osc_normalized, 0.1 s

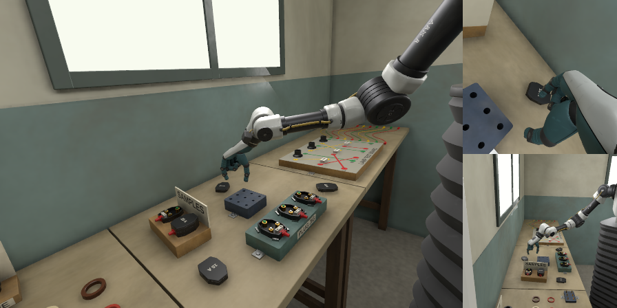R 450 -523 62, 0 0 -100, 91 -42 0, 39, tips 15 10 124, 15 83 125, 6 44 74, -10 40 66, -21 39 60. Base. Camera 451 198 375, 1 -95 -30, -100 2 -9

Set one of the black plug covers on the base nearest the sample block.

[0.090, -0.063, -0.026, -0.005, 0.001, 0.037, 0.20, 0.000, 0.000, 0.000, 0.000, 0.000, 0.000, 0.000, 0.000, 0.000, 0.000, 0.000, 0.000, 0.000, 0.000, 0.000, 0.000, 0.000, 0.000]
